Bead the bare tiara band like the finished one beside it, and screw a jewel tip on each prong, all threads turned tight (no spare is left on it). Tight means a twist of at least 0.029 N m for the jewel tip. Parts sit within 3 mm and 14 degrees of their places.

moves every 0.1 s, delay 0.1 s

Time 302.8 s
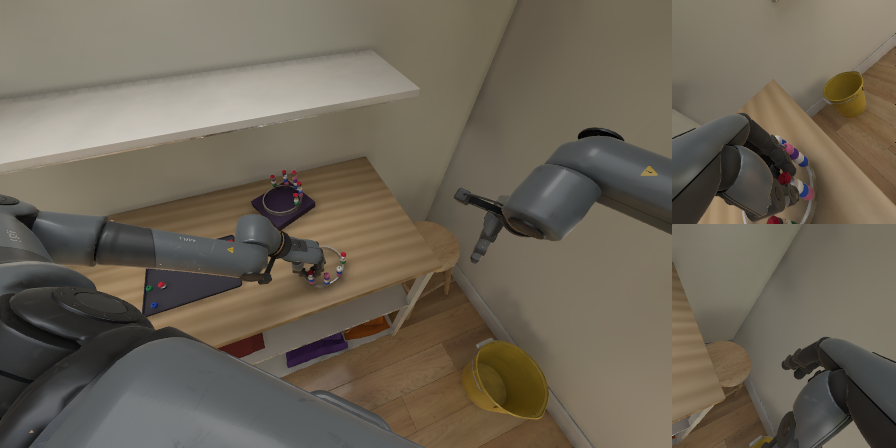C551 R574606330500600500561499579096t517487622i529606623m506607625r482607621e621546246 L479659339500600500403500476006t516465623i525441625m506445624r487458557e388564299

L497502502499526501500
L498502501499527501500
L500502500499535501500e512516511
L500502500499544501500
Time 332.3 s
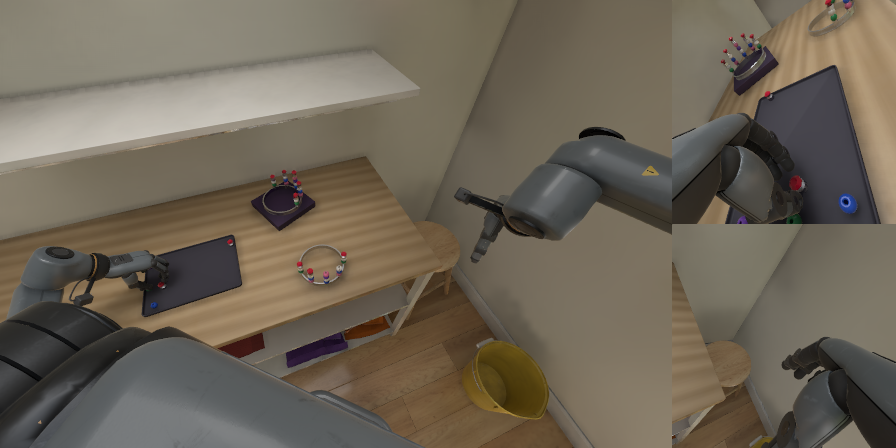C551 R574606330500600500561500579096t517487622i529606623m506607625r482607621e621546246 L368669336500600500434500425022t517473624i525434625m506434624r487460566e397604250

L501510500
hold
L500501500
hold
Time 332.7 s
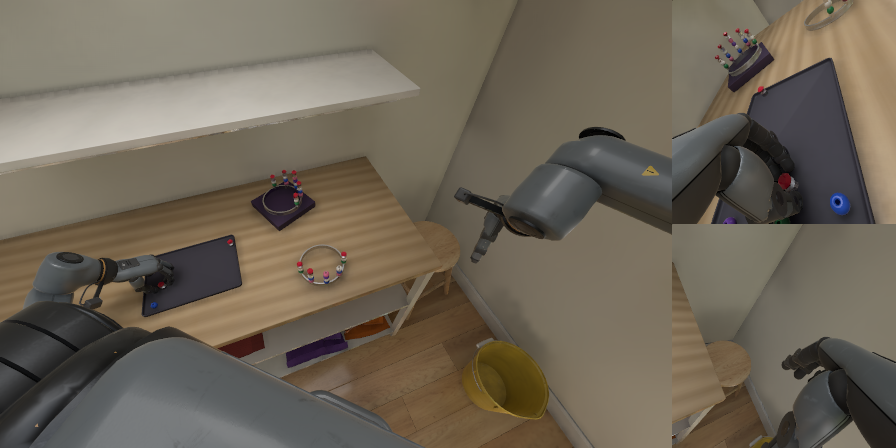C551 R574606330500600500561500579096t517487622i529606623m506607625r482607621e621546246 L369673336500600500434500424022t517473624i525434625m506434624r487460566e398605251

hold
Lt499494500i500505500m500504501
hold
Lt500494500i500505500m500505500
Lt500494500i500505500m500506500
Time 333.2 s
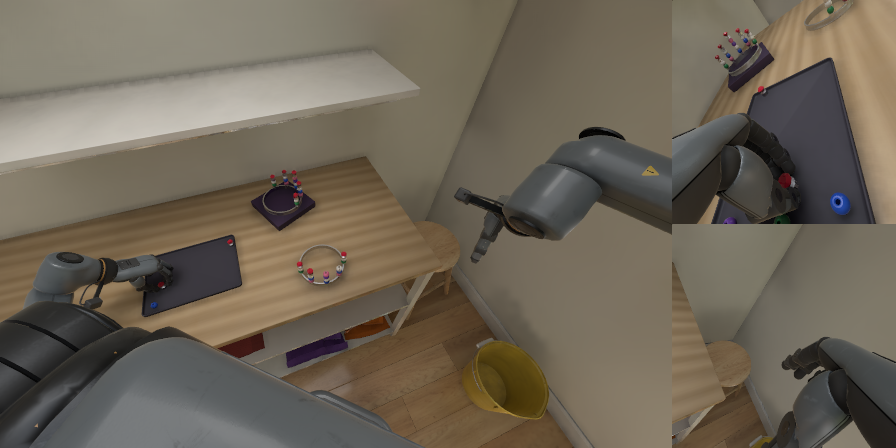C551 R574606330500600500561500579096t517487622i529606623m506607625r482607621e621546246 L369673336500600500434500424014t517468624i525438625m506437625r487460566e398605252

Lt500494500i500505500m500506500
Lt500499500i500501500m500505500
Lt501497499i500502499m500501499
Lt501491497i500504498m500503498r500500499
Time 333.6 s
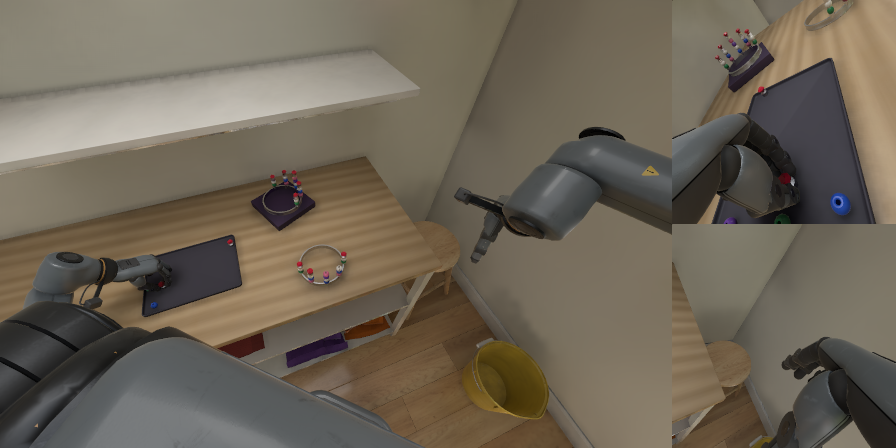C551 R574606330500600500561500579096t517487622i529606623m506607625r482607621e621546246 L369673336500600500434500424009t516466625i525440625m506442625r487460566e398605252

Lt501486495i499507498m500504497r500500497
Lt501489497i500506499
Lt501490497r500500497e496496499
Li499506498m500505498r500500497e487486496
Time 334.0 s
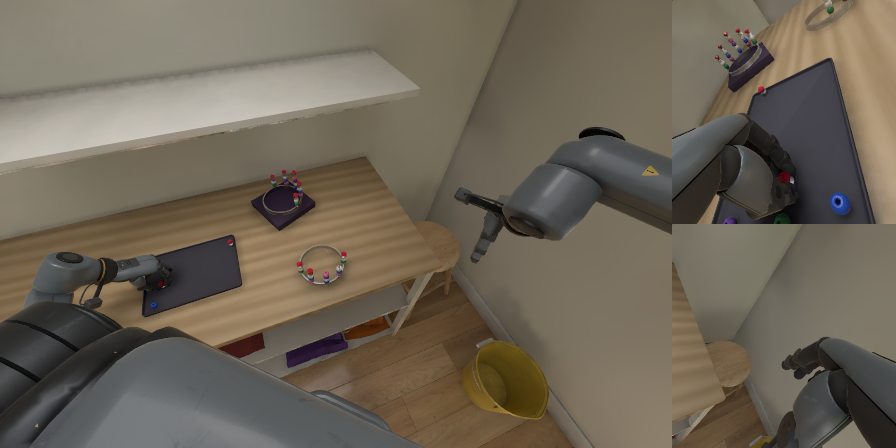C551 R574606330500600500561500579096t517487622i529606623m506607625r482607621e621546246 L369673336500600500434500424006t517464624i525441625m506442624r487460564e398605252

Lt501490497e480479495
L499501499r500500497e479476496
L500501498t501489496r500500497e480475498
Lt501487496i499507498m500505498e482475500
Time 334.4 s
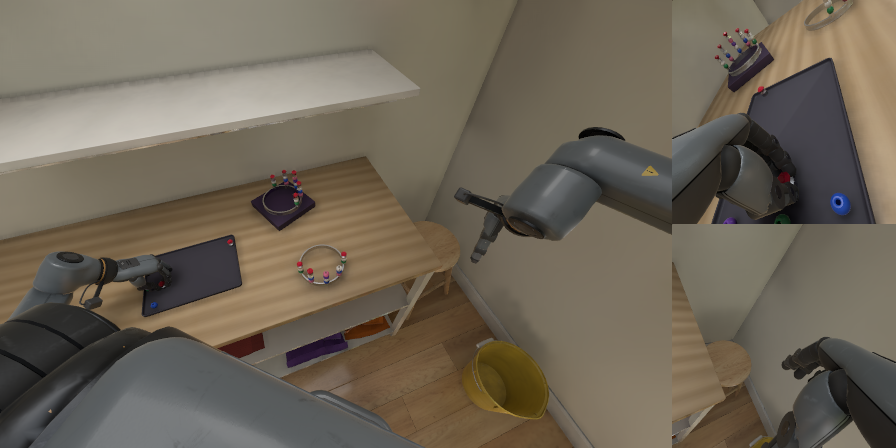C551 R574606330500600500561500579096t517487622i529606623m506607625r482607621e621547246 L369673337500600500434499425006t517464624i525441625m506443624r487460560e390597250

Lm500506498r500499498e484475503
L499500499r500499498e485475505
L499501498i499508497e487476506
Lm500506497r500499499e488476508
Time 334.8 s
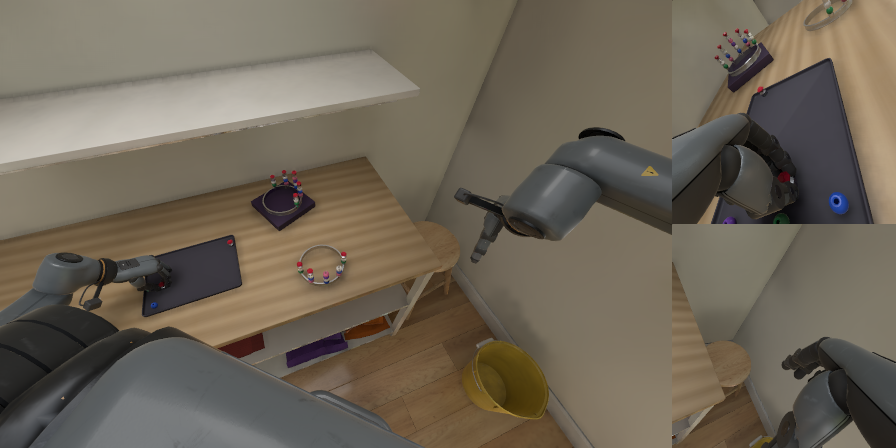C551 R574606330500600500561500579096t517487622i529606623m506607625r482607621e621546246 L369673337500600500434499425006t517463623i525441625m506442625r487459558e383586251

L500500499e490478509
Le491478511
L500500500e492477513
L499500500e494478514
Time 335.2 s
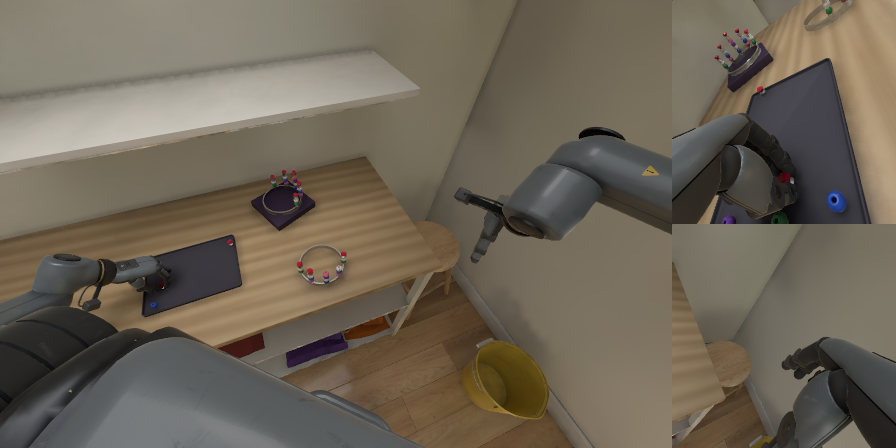C551 R574606330500600500561500579096t517487622i529606623m506607625r482607621e621546246 L369673336499600500434499425005t517464624i525441625m506443624r487458557e378575255

Le496480515
L500500500e497481515
L500500500e498481516
Le499482518
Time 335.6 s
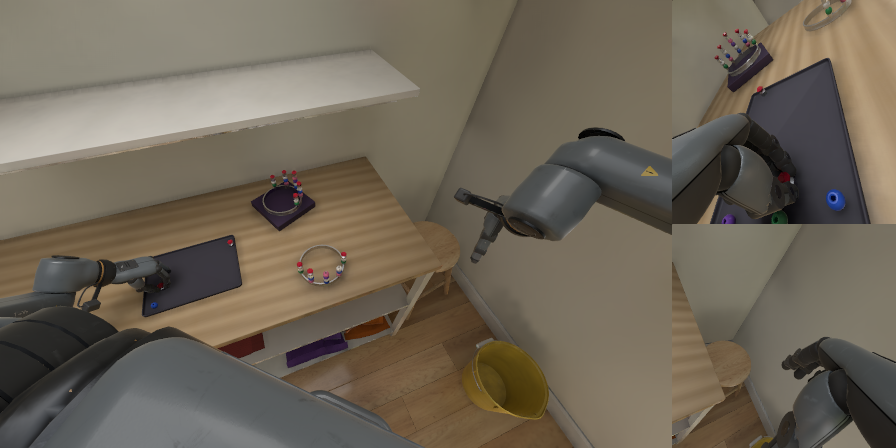C551 R574606330500600500561500579096t517487622i529606623m506607625r482607621e621546246 L369673336499600500434499425005t517464624i525441625m506443624r487458557e376566262

Le500484519
L500498500e501484516
L499491500e500485507
L502483501501498500500
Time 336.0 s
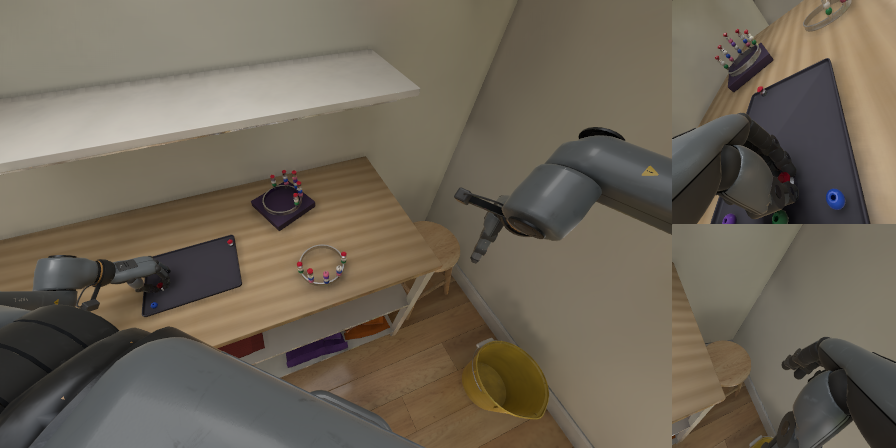C551 R574606330500600500561500579096t517487622i529606623m506607625r482607621e621547246 L369672336499600499434499425005t516464624i525441625m506443624r487458557e376559269

L512475501501494500500
L527472502500490500500
L546481504500484500500
L558490505500479500500
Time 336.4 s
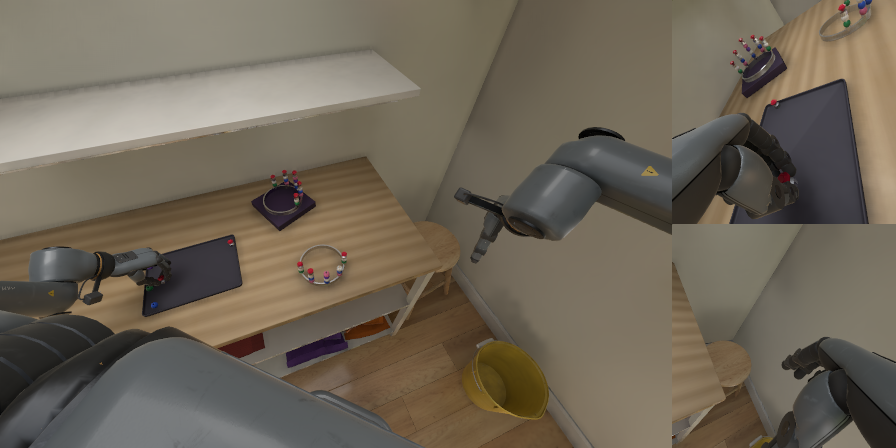C551 R574606330500600500561500579096t517487622i529606623m506607625r482607621e621547246 L378663337500600500443500418005t516464624i525441625m506443624r487458557e376546268

L561491506501477500500
L563490507501477500500
L565491507501477500500
L565491506501477501500
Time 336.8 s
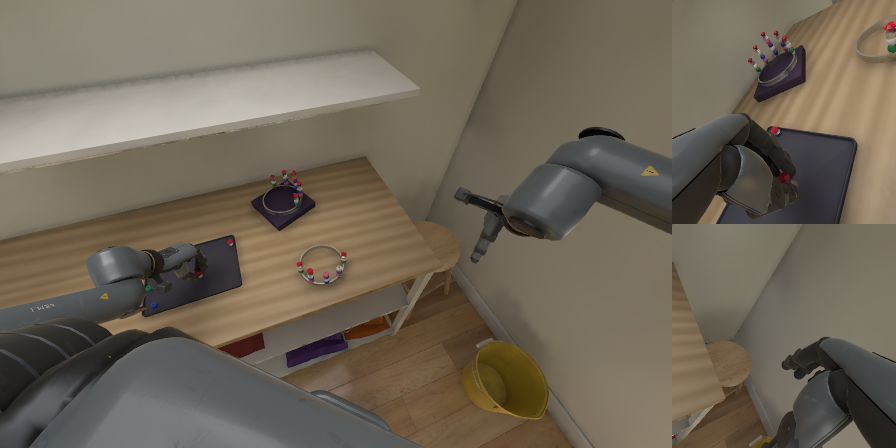C551 R574606330500600500561500579096t517487622i529606623m506607625r482607621e621547246 L405659339500600500475500403005t516464624i525441625m506443624r487458557e374556249

L565491506500476501500e525569487
L565492506500476500500e528563505
L564492506500476500500e533561517
L564492505500476500500e540560526
